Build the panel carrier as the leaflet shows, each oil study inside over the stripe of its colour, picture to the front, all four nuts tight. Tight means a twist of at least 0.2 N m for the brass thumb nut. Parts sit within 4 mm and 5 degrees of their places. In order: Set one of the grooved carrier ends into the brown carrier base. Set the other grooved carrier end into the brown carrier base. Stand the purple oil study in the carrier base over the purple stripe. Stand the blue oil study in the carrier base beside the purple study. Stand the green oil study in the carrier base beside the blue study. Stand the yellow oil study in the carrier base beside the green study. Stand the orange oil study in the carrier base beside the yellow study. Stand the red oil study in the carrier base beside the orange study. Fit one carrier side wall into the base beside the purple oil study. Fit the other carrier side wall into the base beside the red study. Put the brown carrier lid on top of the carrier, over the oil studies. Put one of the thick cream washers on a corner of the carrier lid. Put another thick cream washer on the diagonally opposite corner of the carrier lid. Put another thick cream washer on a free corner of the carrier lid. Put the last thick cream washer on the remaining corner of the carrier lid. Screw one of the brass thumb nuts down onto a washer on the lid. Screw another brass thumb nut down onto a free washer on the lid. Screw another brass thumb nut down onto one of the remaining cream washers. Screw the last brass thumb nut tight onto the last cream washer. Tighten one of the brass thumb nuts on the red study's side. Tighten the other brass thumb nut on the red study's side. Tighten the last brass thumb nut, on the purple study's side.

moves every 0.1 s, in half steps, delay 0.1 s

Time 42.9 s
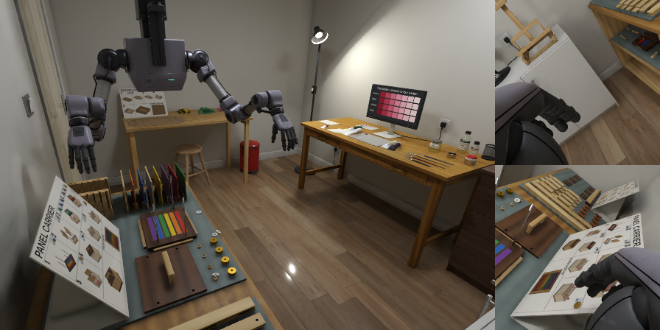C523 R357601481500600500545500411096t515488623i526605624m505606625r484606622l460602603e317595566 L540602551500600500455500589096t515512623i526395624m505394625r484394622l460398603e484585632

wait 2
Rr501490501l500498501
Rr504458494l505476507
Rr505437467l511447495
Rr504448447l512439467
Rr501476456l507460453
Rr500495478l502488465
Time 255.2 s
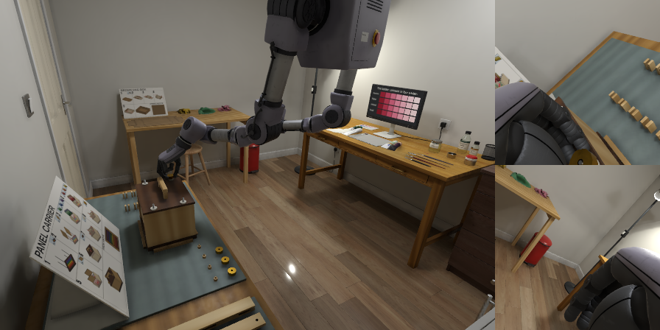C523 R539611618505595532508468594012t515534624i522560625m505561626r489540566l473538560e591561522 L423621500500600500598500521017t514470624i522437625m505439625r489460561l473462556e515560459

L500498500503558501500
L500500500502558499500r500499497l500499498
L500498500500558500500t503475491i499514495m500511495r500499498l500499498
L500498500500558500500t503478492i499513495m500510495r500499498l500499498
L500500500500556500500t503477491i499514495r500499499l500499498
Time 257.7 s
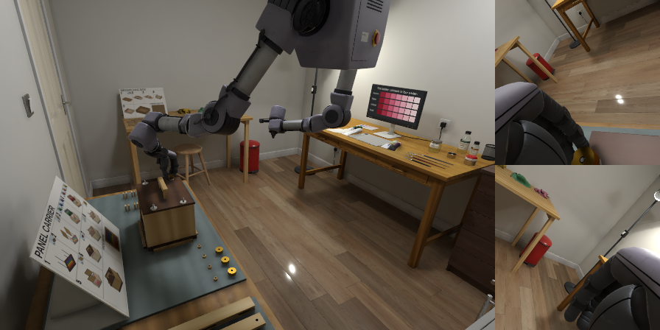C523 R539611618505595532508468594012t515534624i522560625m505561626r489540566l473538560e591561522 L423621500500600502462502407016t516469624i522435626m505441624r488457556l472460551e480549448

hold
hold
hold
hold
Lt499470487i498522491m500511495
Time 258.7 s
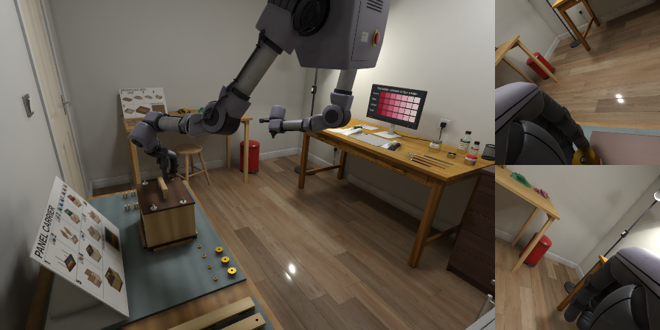C523 R539611618505595532508468594012t515534624i522560625m505561626r489540566l473538560e591561522 L422621500500600501463501407018t516470624i522434626m505440625r488457556l472460551e481549448

L503484496500496500500t501500500i500500499m500499499
L505462493500490500500t500501499i500499499
L514456483500482500500t500504500i500496500m500496499
L527470471500474500500t499508500i501493500m500490500r500502505l500501504
L544488452500462500500t499507501i500495500m500490501r500503506
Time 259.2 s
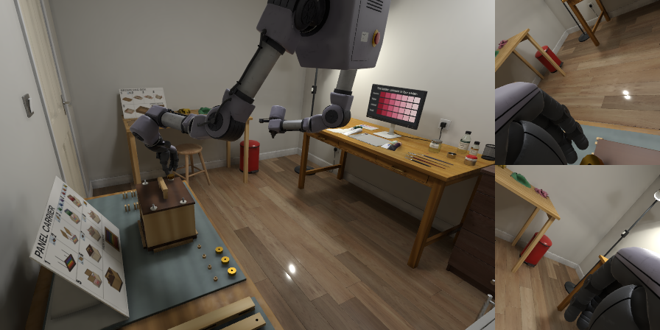C523 R538611618505595532508468594012t515534624i522560625m505561626r489540566l473538560e591561522 L424613498499600501472501404024t516473623i522431625m505437624r488457556l472460551e484551441

L558504436500450500500i500498500r500502508l500501504
L570510424500442500500r500501506l500501504
L573512421500440500500l500501504
L574512420502440499500r500500502
L573512418502438499500l500501502
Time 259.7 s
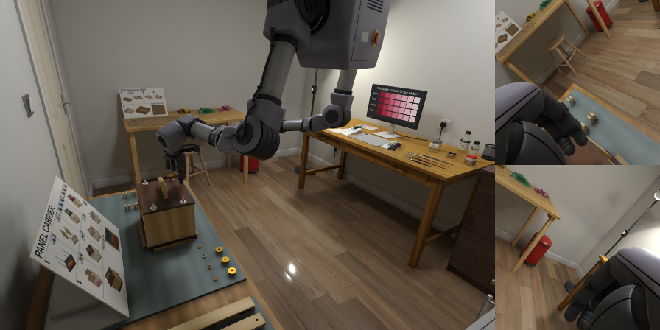C523 R539611618505595532508468594012t515534624i522560625m505561626r489540566l473538560e591562522 L441614479499600500522500402036t515479624i523427626m505428625r489460565l473462558e506552410

L572514419500440500500
L571514422500440500500
L571520422500438500500
L569532423498436501500
L564546430498434501500
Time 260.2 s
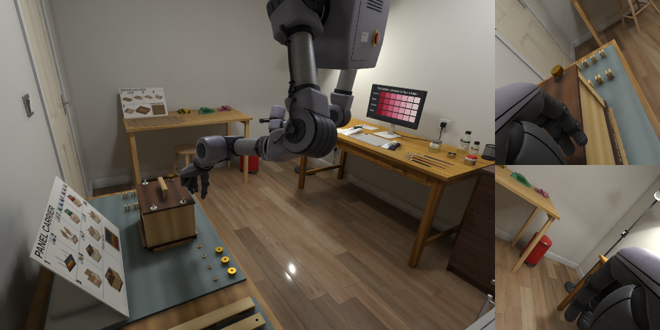C523 R539611618505595532508468594012t515534624i522560625m505561626r489540566l473538560e591561522 L462619455500600500576500435036t515479624i523427626m505428625r489460566l473463559e540542391

L556560439498434501500
L546578447498434501500
L540592457500436500500
L531598469500440500500
L523600476500442500500
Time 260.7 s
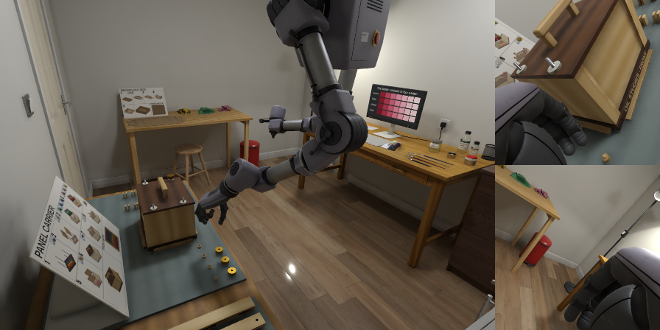C523 R539611618505595532508468594012t515534624i522560625m505561626r489540566l473538560e591561522 L474638442500600500599500484036t515479624i523427626m505428625r489460566l473463559e554544400

L518588483500450500500
L513566486500462500500
L509540491500476500500
L503516496
L500502500500498500500
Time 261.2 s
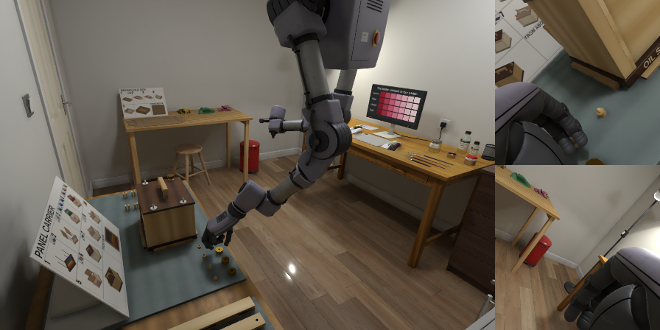C523 R539611618505595532508468594012t515534624i522560625m505561626r489540566l473538560e591561522 L478656438500600499598500520036t515479624i523427626m505428625r489460566l473463559e551552412

hold
L500500500
L500506500
L500518500
L499524503
L501526502
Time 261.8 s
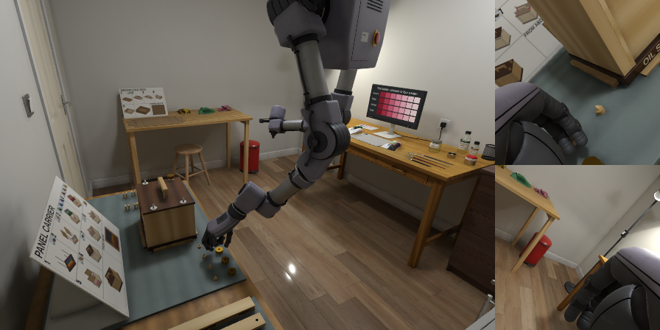C523 R539611618505595532508468594012t515534624i522560625m505561626r489540566l473538560e591561522 L478658438500600499598500520036t515479624i523427626m505428625r489460566l473463559e549553413

L501520502
hold
hold
L499500498t500498500i500503500m500501500
Lt500495500i499506500m500505500
L500500500
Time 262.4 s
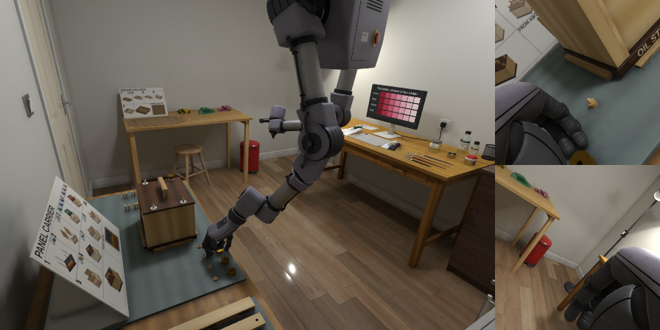C523 R539611618505595532508468594012t515534624i522560625m505561626r489540566l473538560e591561522 L478662439500600499598500520036t515479624i523428626m505428625r489460566l473463559e547554415

Lt500496500i499506500m500505500
Lt500496500i499506500m500505500
Lt500496500i499506500m500505500
Lt500496500i499506500m500505500
Lt500501500i500501499m500505500
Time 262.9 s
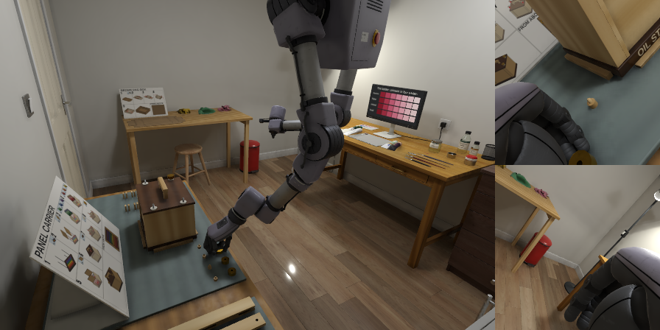C523 R539611618505595532508468594012t515534624i522560625m505561626r489540566l473538560e591561522 L478662439500600499598500520022t515473625i522436626m505436625r489460566l473463559e547554415

Lt500498500i500504499m500501500
Lt501491498i500505498m500502499
Lt501485496i499508498m500503498r500500497l500500498
Lt501485496m500504498
Lt502485496i499509498m500505498r500500497l500500497
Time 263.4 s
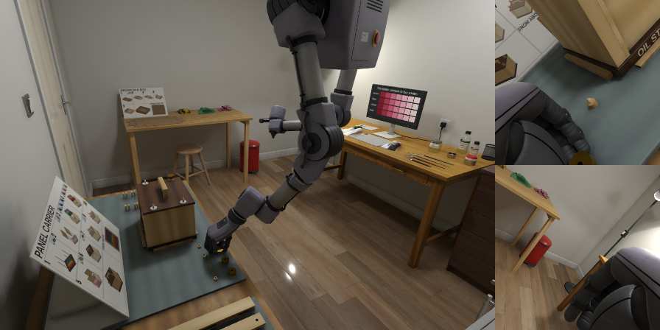C523 R539611618505595532508468594012t515534624i522560625m505561626r489540566l473538560e591561522 L478662438500600499598500520019t515472624i522438626m505438625r489460564l473463558e547554415

L498496501r500500497
L498488501i499510497l500500498
L493468504500496500500m500506498r500500497l500500498
L486444508500492500500
L480418513500488500500t502485496r500499497l500500498
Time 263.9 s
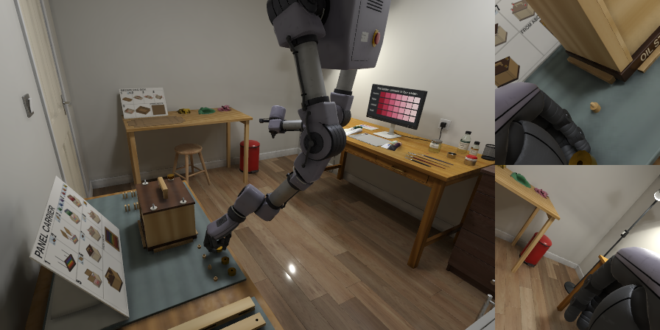C523 R539611618505595532508468594012t515534624i522560625m505561626r489540566l473538560e591561522 L477659439500600500598500521019t515472624i522438626m505439625r489460560l473463555e549553414

L477404515500486500500t502484496l500499498
L471400518500484500500i499510497r500499498l500499498
L466398521500484500500m500506497r500499498l500499498
L458406528498484501500
L448412534498482501500
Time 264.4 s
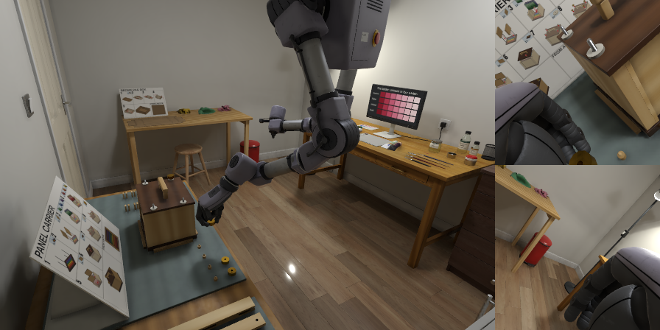C523 R539611618505595532508468594012t515534624i522560625m505561626r489540566l473538560e591561522 L470633444500600500594500534019t514472624i522438626m505439625r488459557l473462552e555550411

L437426542500482500500m500505498r500499499l500499499
L426434548500482500500
L417448553500482500500
L413462558498482501500
L410474560498482501500
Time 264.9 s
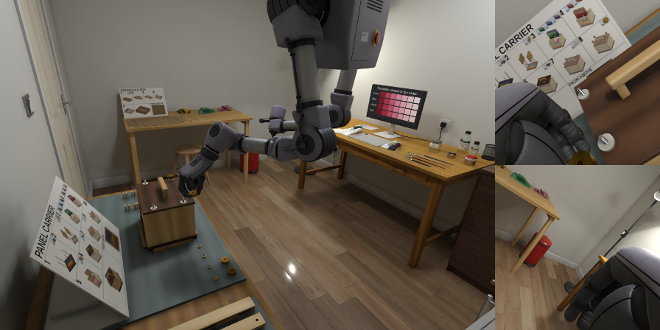C523 R539611618505595532508468594012t515534624i522560625m505561626r489540566l473538560e591561522 L452613455500600501587500549019t514472624i522438626m505439625r488457555l472461551e542558422

L411484559500484500500
L407486559500484500500
L407488559500484500500
L408488560500484500500
L410488560498484501500
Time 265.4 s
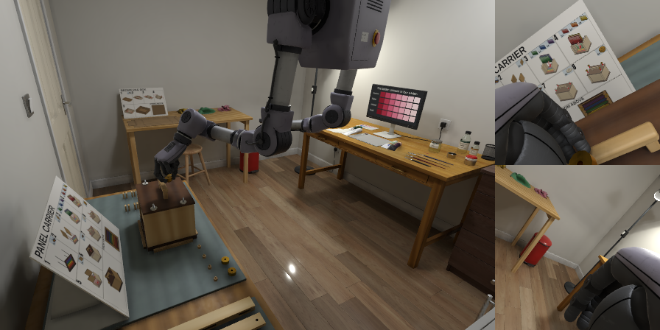C523 R539611618505595532508468594012t515534624i522560625m505561626r489540566l473538560e591561522 L427609472500600500578500563019t514472624i522438626m505439625r488457555l472461551e516562444

L411486559498484501500
L420490554500486500500
L435502543501488502500
L453516531501490502500
L473530517500492500500
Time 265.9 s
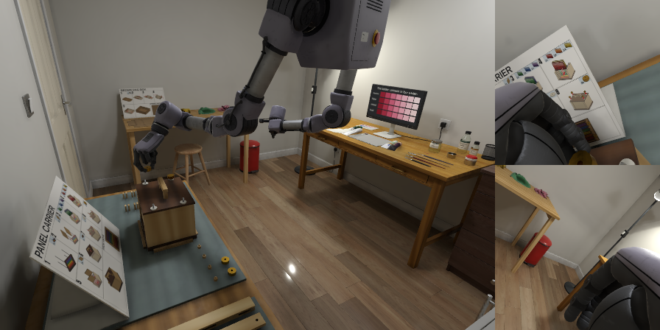C523 R538610618505595532508468594012t515534624i522560625m505561626r489540566l473538560e591561522 L403607488500600500567500574019t514472624i522438626m505439625r488457555l472461551e490551467

L487536510500494500500
L496530505
L497520502501498502500
L497512499
L500508500t503484496l500499500
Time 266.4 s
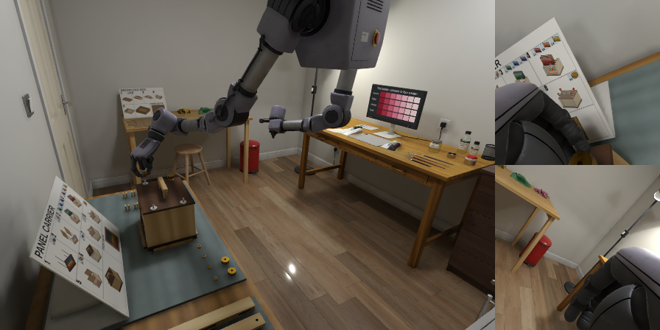C523 R539611618505595532508468594012t515534624i522560625m505561626r489540566l473538560e591561522 L400614490500600500564500577019t514472624i522438626m505439625r488457555l472461551e487548471

L500504500
hold
hold
hold
L503504496503500501500
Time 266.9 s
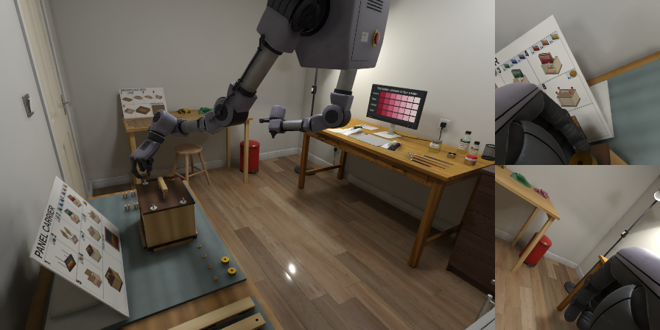C523 R539611618505595532508468594012t515534624i522560625m505561626r489540566l473538560e591561522 L400615490500600500564500577019t515472625i522438626m505439625r488457555l472460551e487548471

L504508495504500503500
L503510496
L500510500500502500500
L498510501
L500512500499500498500
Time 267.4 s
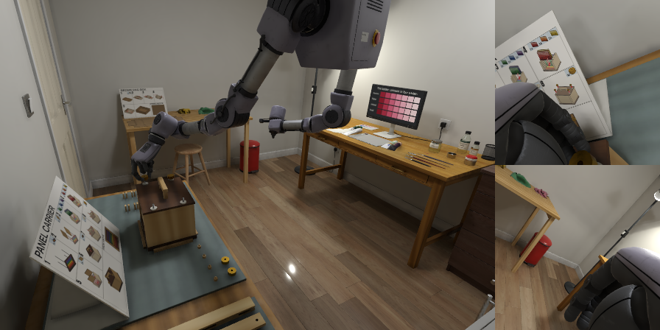C523 R539611618505595532508468594012t515534624i522560625m505561626r489540566l473538560e591561522 L401618489499600501565499576019t515472625i522438626m505439625r488457555l472460551e487549470

L501510502497498499500
L501510502497500499500
hold
hold
L500500500
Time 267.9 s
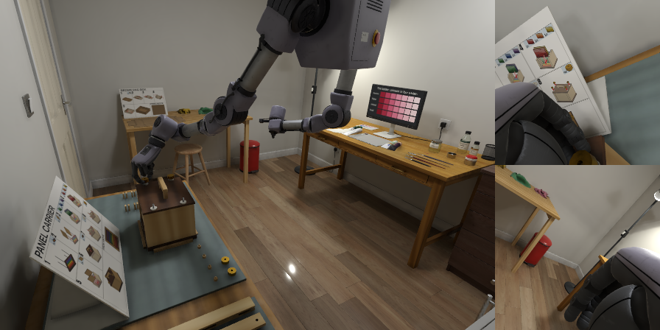C523 R539611618505595532508468594012t515534624i522560625m505561626r489540566l473538560e591561522 L401620489500600500565500576019t515472625i522438626m505439625r488457555l472460551e486548472

hold
L500500500500502500500
L500500500500516500500
L500500500500534500500
L500500500500554500500
L500502500500570500500
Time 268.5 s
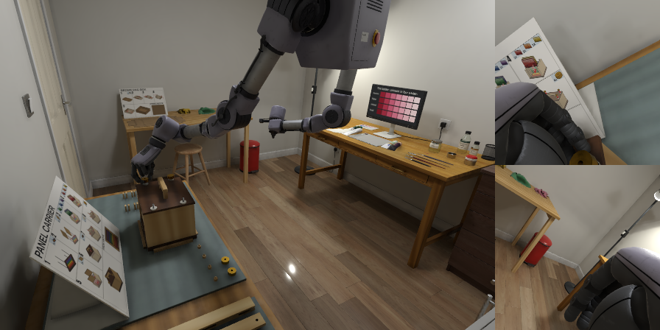C523 R539611618505595532508468594012t515534624i522560625m505561626r489540566l473538560e591561522 L401620489500600500578500563019t516472625i522438626m505439625r488457555l472460551e489550468

L500500500502574499500
L500500500502568499500t501488497i499508498m500503499
L500502500500540500500t500496499i500503499m500501499
L499502498t500501500i500499500m500499500
L497502499
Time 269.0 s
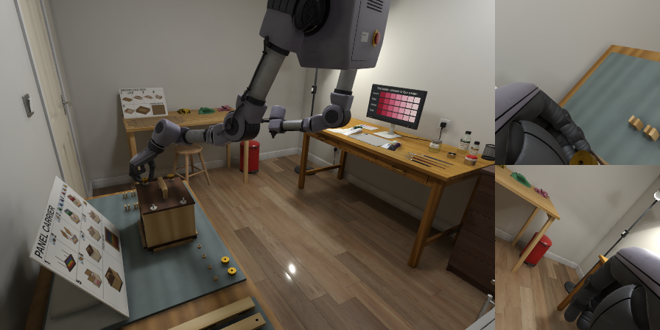C523 R539611618505595532508468594012t515534624i522560625m505561626r489540566l473538560e591561522 L401620489500600500599500515020t516473625i522437626m505439625r488457555l472460551e496556455

L495502498i500499500m500499500
L489502497t500500499i500499500m500498500
L486500496t500502500i500497500m500496500
L486500487t500503499i501493499m500493500r500501503l500501502
L488500479t499500499r500501505l500501504
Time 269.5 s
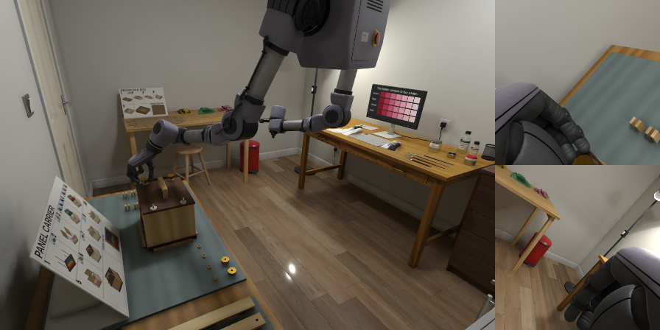C523 R539611618505595532508468594012t515534624i522560625m505561626r489540566l473538560e591561522 L399620489501600500599499515030t516481625i522435626m505436625r488457555l472460551e494555455

L486500478t499496499i500496500r500501505l500501504
L479498482t499493499i500499500r500501505l500501505
L474496494t500491499i500501500r500501505l500501504
L476498506t501492499r500501505l500501504
L479498516t502492499
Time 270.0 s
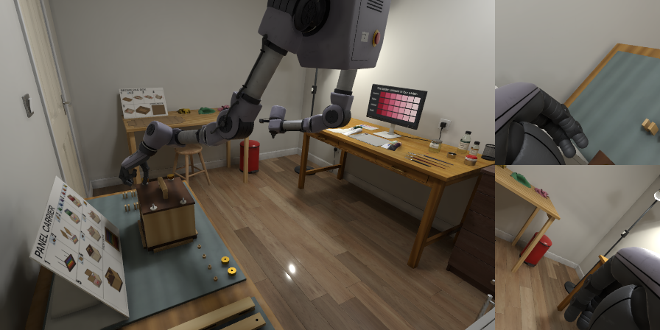C523 R539611618505595532508468594012t515534624i522560625m505561626r489540566l473538560e591561522 L394621484501600499599499515036t512481624i523430626m505431625r489459563l473462558e491554454

L482498526t504492500
L493498533t506494500
L503500535t507498501
L516504528t506503501
L523504517t504506501
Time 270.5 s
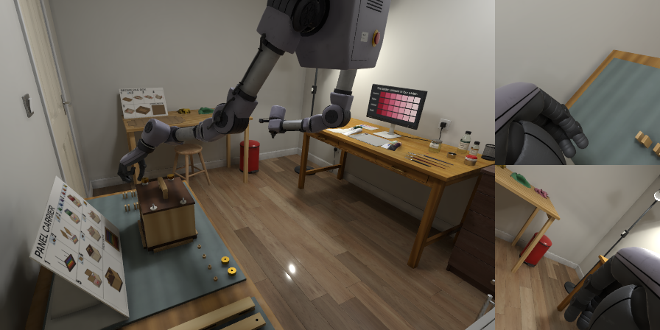C523 R538611618505595532508468594012t515534624i522560625m505561626r489540566l473538560e591561522 L392620491500600500599500515024t517469623i522431625m505431625r489460566l473462559e488552460

L528504505t502508501
L527502494t500509501
L523504485t497510502
L517504477t495509501
L507502471t494507501
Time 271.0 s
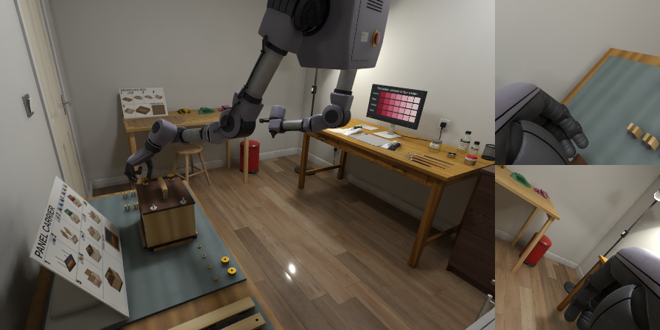C523 R539610618505595532508468594012t515534624i522560625m505561626r489540566l473538560e591561522 L398620491500600500599500516032t521477625i522431625m505431625r489460566l473462559e492554458

L497502470t494502500
L486500476t494498500
L480498484t496496499
L476498495t498494499
L477500504t500494499
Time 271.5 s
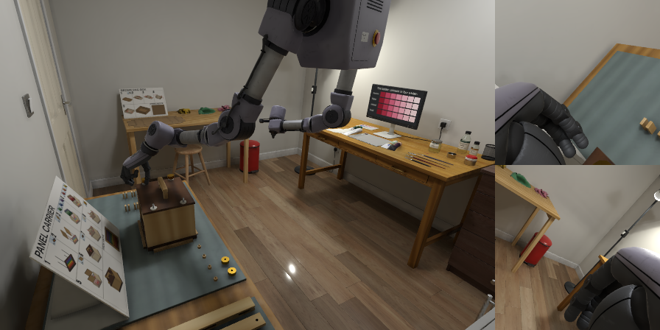C523 R539611618505595532508468594012t515534624i522560625m505561626r489540566l473538560e591561522 L395621484501600500599500515037t511482624i522431625m505431625r489460566l473462559e491554454

L481500515t502494500
L484498525t505493500
L492498532t507493500
L502500536t509496500
L516502532t509501501
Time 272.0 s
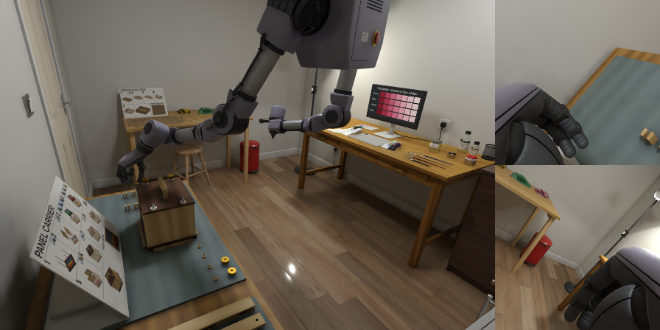C523 R538611618505595532508468594012t515534624i522560625m505561626r489540566l473538560e591561522 L391620489500600500599500515024t513470623i522431625m505431625r489460566l473462559e487551459

L525506520t506506501
L528506505t504507501
L529504495t501509501
L523502485t499507501
L515502478t496507501
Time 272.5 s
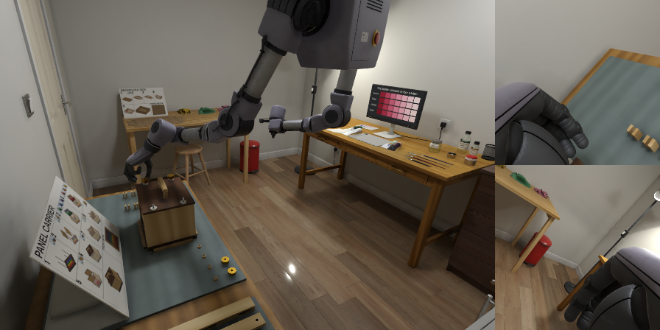C523 R539611618505595532508468594012t515534624i522560625m505561626r489540566l473538560e591561522 L397621492500600500599500515029t521475624i522431625m505431625r489460566l473462559e491554459

L507502471
L497502470t495502500
L486500476t494498500
L479498482t495495499
L476498495t497493499
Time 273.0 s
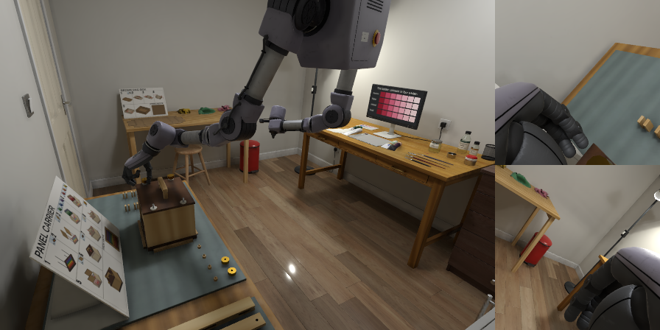C523 R539611618505595532508468594012t515534624i522560625m505561626r489540566l473538560e591561522 L396621485500600500599500515039t513485625i522431625m505431625r489460566l473462559e492555453

L475498505t499492499
L479498516t501493500
L484498525t504493500
L492498532t506494500
L503500535t508497500
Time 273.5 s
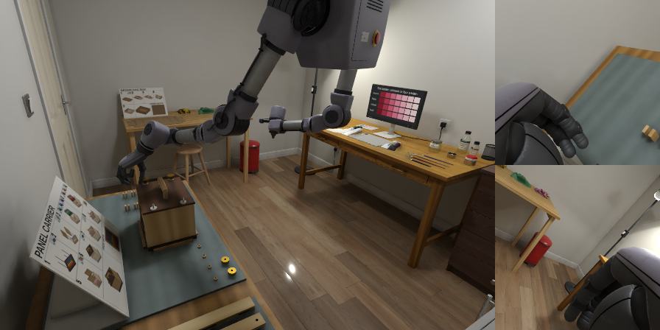C523 R538611618505595532508468594012t515534624i522560625m505561626r489540566l473538560e591561522 L391621487500600499599500515029t509474624i522431625m505431625r489460566l473462559e488552457

L517504530t508502501
L524506519t506506501
L529506507t503508502
L529506495t501510502
L526506485t498511502
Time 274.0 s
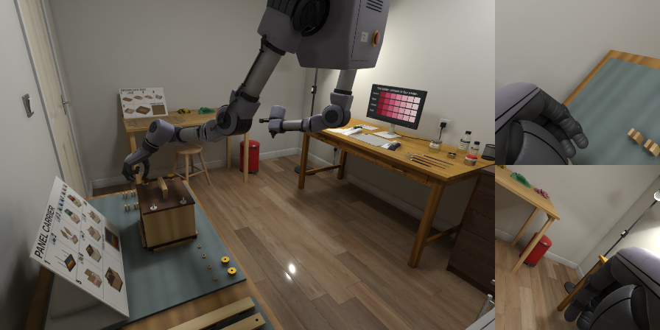C523 R539610618505595532508468594012t515534624i522560625m505561626r489540566l473538560e591561522 L396620492500600500599500515026t521472624i522431625m505431625r489460566l473462559e491553459

L519504476t496510501
L509502470t495507500
L499502469t494503499
L488502475t494498499
L480500484t496495499
